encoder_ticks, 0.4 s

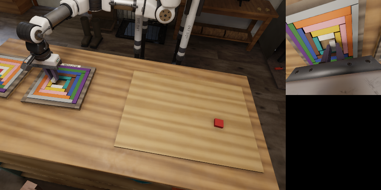R joints 84 96 -89 75 -84 92 -13, 659 -448 55, 0 1 -100, 6 -100 -1, 16. Torso joints 577. Base. Camera 1125 13 641, -61 -6 -79, -17 98 6
3009,3135,1030,2896,1088,3094,1899,16,577,0,0,2048

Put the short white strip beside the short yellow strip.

3006,3130,1023,2896,1082,3090,1901,9,577,0,0,2048
